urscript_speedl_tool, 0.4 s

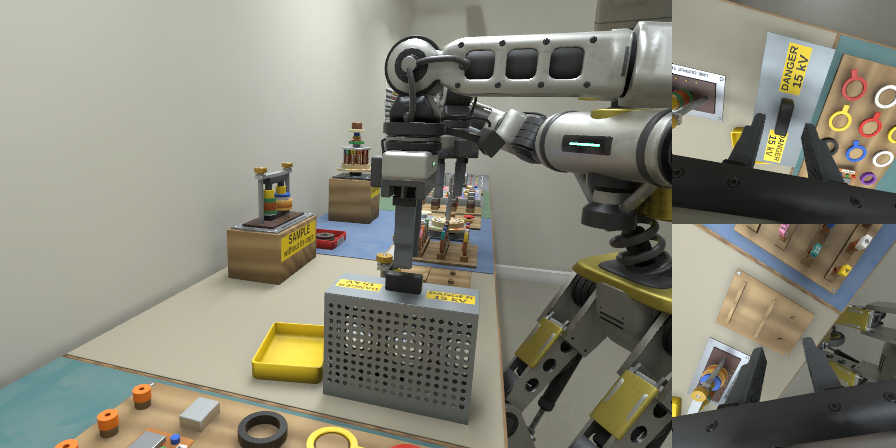R 249 139 963, 0 100 0, 91 0 42, 41. L 88 148 509, 0 100 0, -31 0 -95, 41. Base. Camera 335, 0 22 98, 100 -2 0

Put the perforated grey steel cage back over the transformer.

speedl(in_tool([0.000, 0.000, 0.000, 0.00, 0.00, 0.00]), a=5) # right
rq_move(159) # right
speedl(in_tool([0.002, 0.000, 0.070, 0.00, 0.00, 0.00]), a=5) # left
rq_move(159) # left
set_base([0.000, 0.000, 0.000])
